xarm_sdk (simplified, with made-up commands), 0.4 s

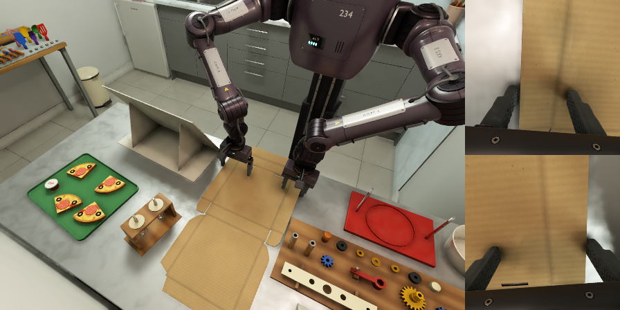R 449 -132 13, 0 2 -100, 13 -99 -2, 104. L 418 100 18, 1 -7 -100, 13 -99 7, 60. Base. Camera 966 205 750, -56 -38 -73, -57 82 0
right.set_servo_cartesian([448.9, -132.5, 13.5, -178.7, 0.0, 7.4])
right.set_gripper_position(807)
left.set_servo_cartesian([417.5, 99.5, 17.9, 176.1, -0.2, 7.6])
left.set_gripper_position(466)
base.move(0.0, 0.0, 0.0)

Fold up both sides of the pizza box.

right.set_servo_cartesian([448.6, -136.1, 7.9, -180.2, 0.1, 7.3])
right.set_gripper_position(796)
left.set_servo_cartesian([421.2, 83.5, 27.5, 175.7, -0.1, 7.7])
left.set_gripper_position(463)
base.move(-0.1, 0.1, 0.0)
